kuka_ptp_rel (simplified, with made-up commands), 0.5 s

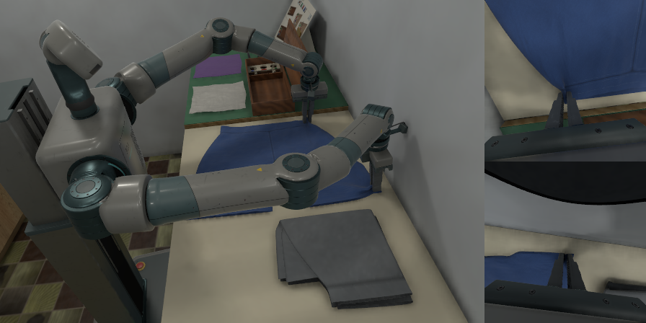R joints 88 9 -91 47 84 -82 46, 823 -98 16, 14 -2 -99, -14 -99 0, 9. L joints 103 30 -123 69 -78 74 -63, 748 327 17, 2 17 -99, -99 14 0, 9. Torso joints 569. Base. Camera 332 -793 810, 9 76 -64, 98 -20 -10

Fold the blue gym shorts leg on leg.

R: PTP_REL {A1 0.03, A2 0.07, A3 -0.12, A4 0.70, A5 -0.46, A6 0.15, A7 1.04}
R: GRIP(4.4)
L: PTP_REL {A1 0.14, A2 -0.03, A3 -0.16, A4 0.50, A5 -0.27, A6 0.07, A7 0.51}
L: GRIP(4.0)
